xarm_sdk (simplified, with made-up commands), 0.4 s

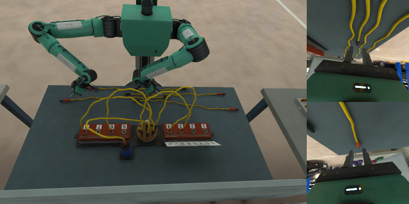R 459 -484 65, 10 -68 -73, 99 13 1, 28. L 430 89 64, -2 68 -73, -100 -2 0, 28. Base. Camera 1135 -39 945, -58 8 -81, 4 100 7
right.set_servo_cartesian([458.5, -483.8, 64.8, 179.4, 43.3, 97.3])
right.set_gripper_position(220)
left.set_servo_cartesian([430.4, 89.2, 64.3, 179.6, 42.8, -89.1])
left.set_gripper_position(220)
base.move(0.0, 0.0, 0.0)

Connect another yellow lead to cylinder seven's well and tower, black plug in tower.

right.set_servo_cartesian([455.7, -488.9, 56.8, 179.8, 45.2, 99.1])
left.set_servo_cartesian([427.8, 89.6, 57.6, 179.9, 44.3, -90.3])
base.move(0.0, 0.2, 0.0)
